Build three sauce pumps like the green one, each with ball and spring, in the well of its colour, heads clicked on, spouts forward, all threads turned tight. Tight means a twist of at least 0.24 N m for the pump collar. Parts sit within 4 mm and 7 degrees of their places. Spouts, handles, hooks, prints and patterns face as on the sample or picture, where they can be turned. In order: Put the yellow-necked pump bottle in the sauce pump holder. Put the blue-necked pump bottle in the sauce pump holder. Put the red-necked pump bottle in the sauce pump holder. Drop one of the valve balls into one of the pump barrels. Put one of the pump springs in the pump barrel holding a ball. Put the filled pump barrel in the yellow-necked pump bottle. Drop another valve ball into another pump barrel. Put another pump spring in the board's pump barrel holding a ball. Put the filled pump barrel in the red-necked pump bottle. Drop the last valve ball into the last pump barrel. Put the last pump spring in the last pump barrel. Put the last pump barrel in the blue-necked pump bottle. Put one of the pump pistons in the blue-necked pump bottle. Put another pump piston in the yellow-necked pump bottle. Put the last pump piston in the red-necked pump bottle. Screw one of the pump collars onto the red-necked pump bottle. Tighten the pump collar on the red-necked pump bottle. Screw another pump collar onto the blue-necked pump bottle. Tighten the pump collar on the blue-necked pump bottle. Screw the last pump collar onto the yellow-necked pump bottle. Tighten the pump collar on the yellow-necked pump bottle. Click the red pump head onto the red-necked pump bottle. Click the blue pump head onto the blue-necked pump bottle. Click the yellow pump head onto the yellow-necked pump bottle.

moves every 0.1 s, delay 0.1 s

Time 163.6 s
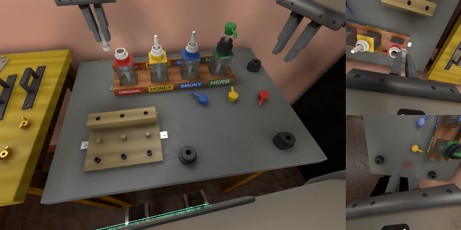C556 R559552323500600500451500587019e617520287 L461555346500600499401500486010e416509290 E489556

L510510514
L504509507
L501506502
hold
L500500500
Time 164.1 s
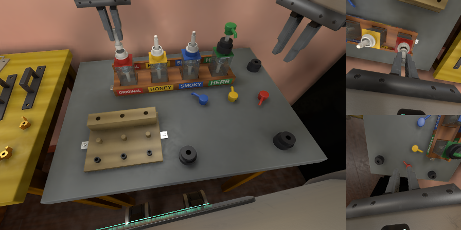C556 R559552323500600500451500587019e617520287 L464559350500600500401500486010e421511292 E489556

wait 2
L500504500e499498499
L499509500
L499512500
L500513500
L500513500
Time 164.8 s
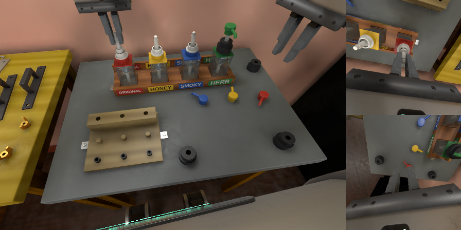C556 R559553323500600500451500587019e617520287 L463563350500600500401500485010e420513292 E489556

L500513500
L500510500
hold
L500503500
L500499500
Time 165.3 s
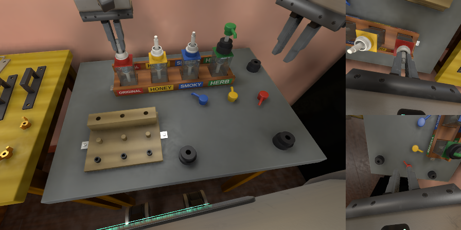C556 R559553323500600500451500587019e617520287 L463565350500600500401500485010e420514292 E489556

hold
L500498500
hold
hold
hold
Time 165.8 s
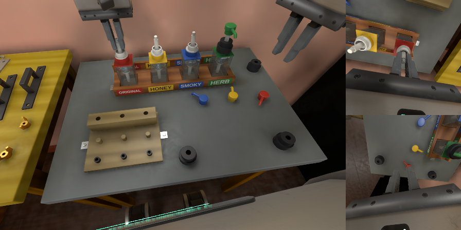C556 R559552323500600500451500587019e617520287 L463565350500600500401500485010e420514292 E489556

hold
L500500500500500500510
hold
hold
hold
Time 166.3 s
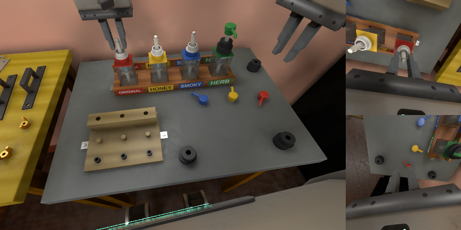C556 R559553323500600500451500587019e617520287 L463565350500600500401500485020e420514292 E489556

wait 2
L500489500500500500525
L501478499
L503472496
L507474491
L515484480e497486495
